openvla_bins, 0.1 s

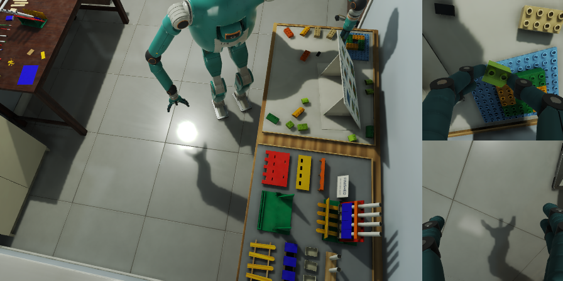R -240 -242 2294, 10 41 91, 95 -32 4, 126, tips 0 -75 146, 12 74 147, -12 74 147. L 735 -569 1748, 6 44 89, 51 -78 36, 31, tips 0 26 146, 12 -15 149, -12 -29 147. Base. Camera 2304, -10 -40 -91

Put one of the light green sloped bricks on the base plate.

128 128 128 128 128 128 255 128 128 128 128 128 128 128 128 128 149 126 128 125 119 110 33 128 128 128 128 128 128 128 128 128 128 128 128
